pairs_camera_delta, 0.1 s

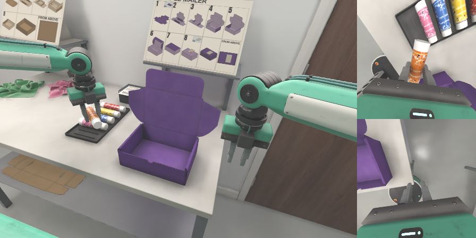R 161 111 500, -6 83 55, 95 21 -22, 24. L -322 -8 677, -7 83 55, 79 -30 54, 33. Base. Camera 521, 7 -83 -55

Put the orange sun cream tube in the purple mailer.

R: position x=+0 y=+0 z=+0 | L: position x=+60 y=+15 z=-17 rotation rx=-0.9 ry=+13.1 rz=+8.5 grip=-32
